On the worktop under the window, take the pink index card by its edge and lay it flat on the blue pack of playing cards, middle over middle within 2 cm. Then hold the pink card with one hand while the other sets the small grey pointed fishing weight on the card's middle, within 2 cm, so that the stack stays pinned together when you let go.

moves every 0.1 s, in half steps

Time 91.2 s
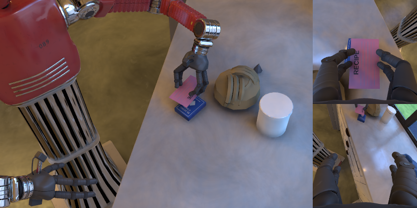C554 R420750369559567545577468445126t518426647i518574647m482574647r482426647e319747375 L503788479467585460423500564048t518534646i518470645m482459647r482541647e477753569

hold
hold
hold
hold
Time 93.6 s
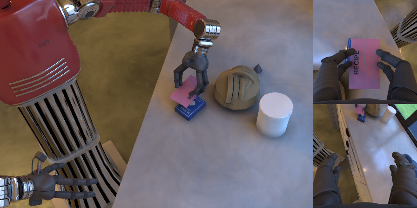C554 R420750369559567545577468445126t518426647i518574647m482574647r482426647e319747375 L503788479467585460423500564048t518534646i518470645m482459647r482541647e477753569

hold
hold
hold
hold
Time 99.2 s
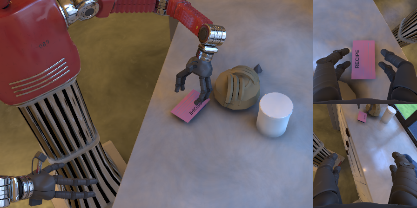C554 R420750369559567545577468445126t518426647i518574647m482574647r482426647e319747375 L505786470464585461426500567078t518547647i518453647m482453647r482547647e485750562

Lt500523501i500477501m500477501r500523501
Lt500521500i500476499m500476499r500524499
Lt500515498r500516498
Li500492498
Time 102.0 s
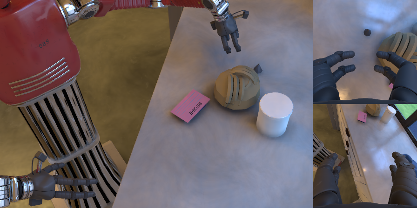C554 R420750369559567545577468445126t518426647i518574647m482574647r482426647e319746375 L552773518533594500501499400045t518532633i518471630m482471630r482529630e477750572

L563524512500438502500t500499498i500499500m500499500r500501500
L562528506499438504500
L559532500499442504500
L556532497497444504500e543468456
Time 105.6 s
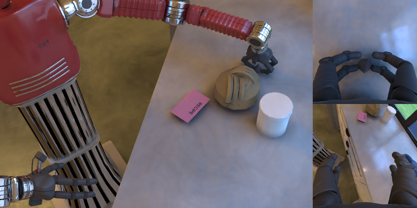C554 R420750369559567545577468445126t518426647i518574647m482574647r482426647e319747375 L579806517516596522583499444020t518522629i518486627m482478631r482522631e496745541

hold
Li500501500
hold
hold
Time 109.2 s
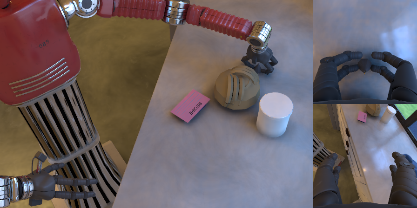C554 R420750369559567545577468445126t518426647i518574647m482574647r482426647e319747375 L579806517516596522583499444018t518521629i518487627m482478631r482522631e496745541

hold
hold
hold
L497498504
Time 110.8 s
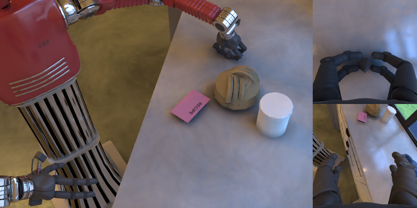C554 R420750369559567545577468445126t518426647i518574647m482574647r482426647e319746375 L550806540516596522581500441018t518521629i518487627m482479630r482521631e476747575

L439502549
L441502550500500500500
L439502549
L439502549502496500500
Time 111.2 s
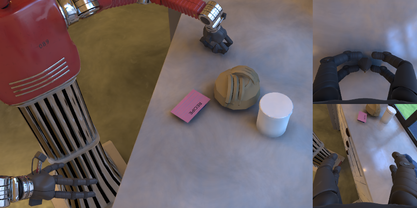C554 R420750369559567545577468445126t518426647i518574647m482574647r482426647e319746375 L538806550517596521581499441018t518521629i518487627m482480630r482521630e463751584

L441502550502492502500
L442504548500490502500
L447504542500492500500
L454502536502494502500e449522510
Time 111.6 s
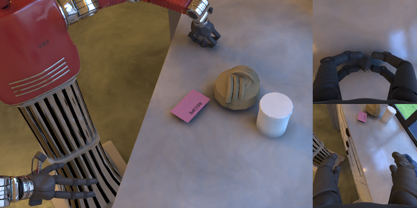C554 R420750369559567545577468445126t518426647i518574647m482574647r482426647e319746375 L526805560516596523584499446018t518521629i518487627m482480630r482521630e450753591

L469504524502494502500e465524501
L483504513
hold
hold
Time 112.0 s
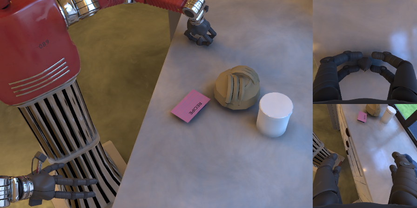C554 R420750369559567545577468445126t518426647i518574647m482574647r482426647e319747375 L523805562515596523585500448018t518521629i518487627m482480630r482521630e445756591

hold
hold
hold
hold
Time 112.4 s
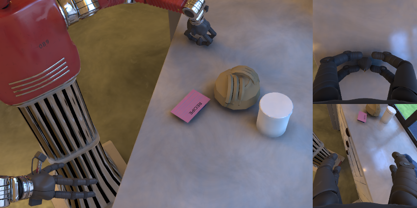C554 R420750369559567545577468445126t518426647i518574647m482574647r482426647e319747375 L523805562515596523585500448018t518521629i518487627m482480630r482521630e445756591

hold
hold
hold
hold
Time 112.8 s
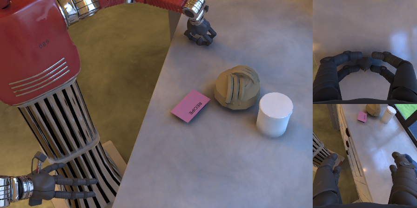C554 R420750369559567545577468445126t518426647i518574647m482574647r482426647e319747375 L523805562515596523585500448018t518521629i518487627m482480630r482521630e445756591

hold
hold
hold
hold
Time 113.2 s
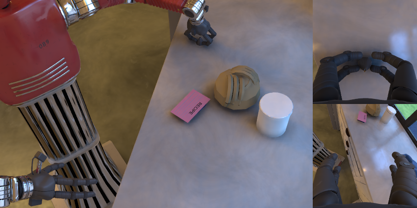C554 R420750369559567545577468445126t518426647i518574647m482574647r482426647e319747375 L523805562515596523585500448018t518521629i518487627m482480630r482521630e445756591

hold
hold
hold
hold
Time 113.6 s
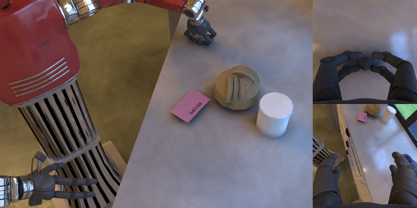C554 R420750369559567545577468445126t518426647i518574647m482574647r482426647e319747375 L523805562515596523585500448018t518521629i518487627m482480630r482521630e445756591

hold
hold
hold
hold
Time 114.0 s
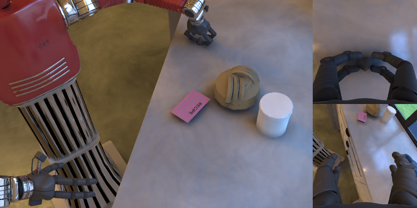C554 R420750369559567545577468445126t518426647i518574647m482574647r482426647e319747375 L523805562515596523585500448018t518521629i518487627m482480630r482521630e445756591

hold
hold
hold
hold
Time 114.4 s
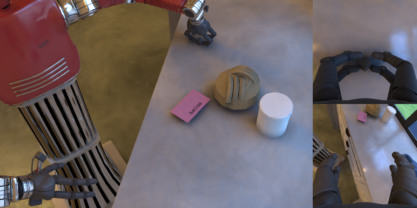C554 R420750369559567545577468445126t518426647i518574647m482574647r482426647e319747375 L523805562515596523585500448018t518521629i518487627m482480630r482521630e445756591

hold
hold
hold
hold
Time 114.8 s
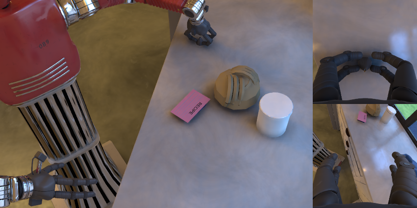C554 R420750369559567545577468445126t518426647i518574647m482574647r482426647e319747375 L523805562515596523585500448018t518521629i518487627m482480630r482521630e445756591

hold
hold
hold
hold
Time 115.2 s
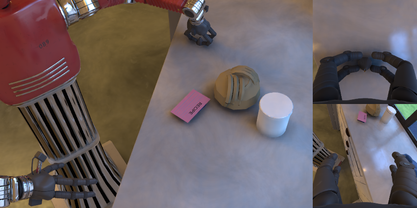C554 R420750369559567545577468445126t518426647i518574647m482574647r482426647e319747375 L523805562515596523585500448018t518521629i518487627m482480630r482521630e445756591

hold
hold
hold
hold
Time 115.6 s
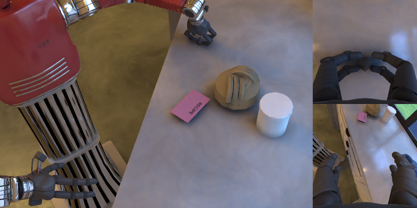C554 R420750369559567545577468445126t518426647i518574647m482574647r482426647e319747375 L523805562515596523585500448018t518521629i518487627m482480630r482521630e445756591

hold
hold
hold
hold
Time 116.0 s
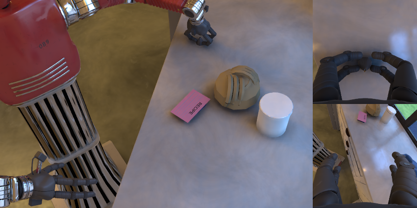C554 R420750369559567545577468445126t518426647i518574647m482574647r482426647e319747375 L523805562515596523585500448018t518521629i518487627m482480630r482521630e445756591

hold
hold
hold
hold
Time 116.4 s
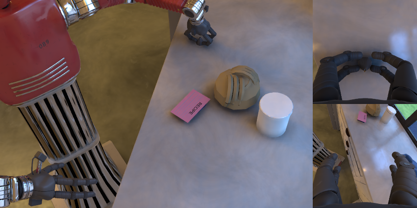C554 R420750369559567545577468445126t518426647i518574647m482574647r482426647e319747375 L523805562515596523585500448018t518521629i518487627m482480630r482521630e445756591

hold
hold
hold
hold
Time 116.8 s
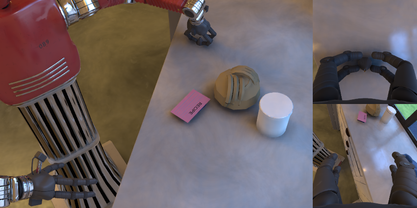C554 R420750369559567545577468445126t518426647i518574647m482574647r482426647e319747375 L523805562515596523585500448018t518521629i518487627m482480630r482521630e445756591

hold
hold
hold
hold
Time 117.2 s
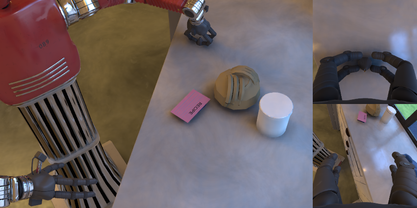C554 R420750369559567545577468445126t518426647i518574647m482574647r482426647e319747375 L523805562515596523585500448018t518521629i518487627m482480630r482521630e445756591

hold
hold
hold
hold
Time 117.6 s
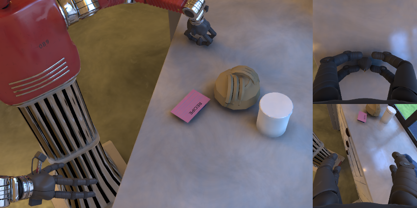C554 R420750369559567545577468445126t518426647i518574647m482574647r482426647e319747375 L523805562515596523585500448018t518521629i518487627m482480630r482521630e445756591

hold
hold
hold
hold
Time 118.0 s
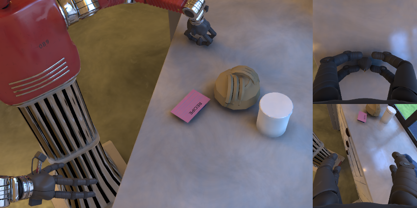C554 R420750369559567545577468445126t518426647i518574647m482574647r482426647e319747375 L523805562515596523585500448018t518521629i518487627m482480630r482521630e445756591

hold
hold
hold
hold
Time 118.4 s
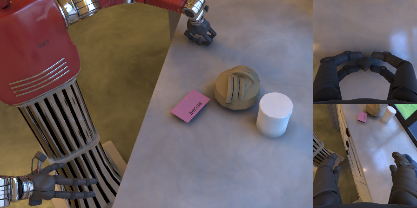C554 R420750369559567545577468445126t518426647i518574647m482574647r482426647e319747375 L523805562515596523585500448018t518521629i518487627m482480630r482521630e445756591

hold
hold
hold
hold
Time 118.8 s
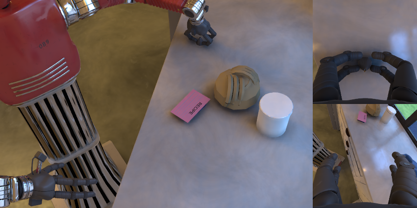C554 R420750369559567545577468445126t518426647i518574647m482574647r482426647e319747375 L523805562515596523585500448018t518521629i518487627m482480630r482521630e445756591

hold
hold
hold
hold
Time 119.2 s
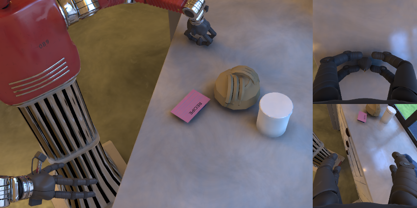C554 R420750369559567545577468445126t518426647i518574647m482574647r482426647e319747375 L523805562515596523585500448018t518521629i518487627m482480630r482521630e445756591

hold
hold
hold
hold
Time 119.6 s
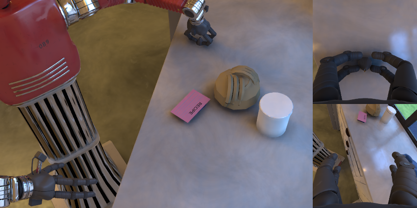C554 R420750369559567545577468445126t518426647i518574647m482574647r482426647e319747375 L523805562515596523585500448018t518521629i518487627m482480630r482521630e445756591

hold
hold
hold
hold
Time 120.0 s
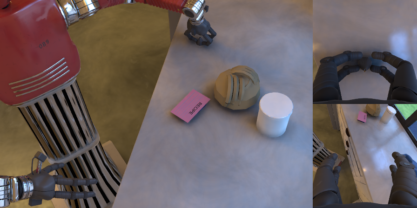C554 R420750369559567545577468445126t518426647i518574647m482574647r482426647e319747375 L523805562515596523585500448018t518521629i518487627m482480630r482521630e445756591

L484504507500496500500
L471504515500490500500
L453504521500486502500
L442504527500484502500
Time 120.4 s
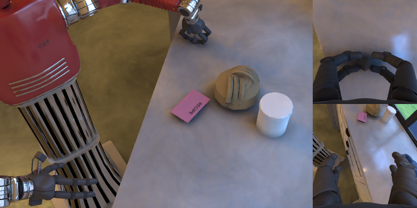C554 R420750369559567545577468445126t518426647i518574647m482574647r482426647e319747375 L517805564513596524588500453018t518521629i518487627m482480630r482521630e440757593

L437504530500482500500
L437504530500482500500
L442504527500484502500
L449504522500486502500
